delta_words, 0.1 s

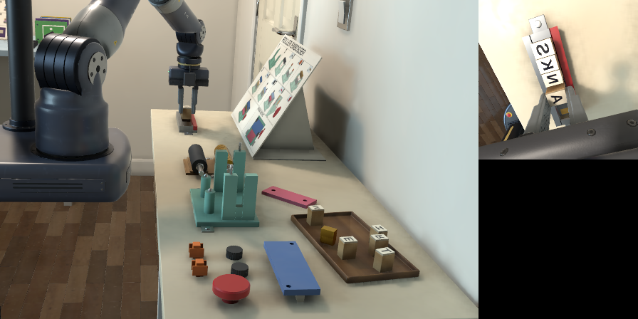R -121 439 1740, 0 100 0, 99 0 15, 25. Base. Camera 490, 2 32 95, 100 -7 0

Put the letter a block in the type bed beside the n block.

R down 7 away 1 tipaway 0 close 25
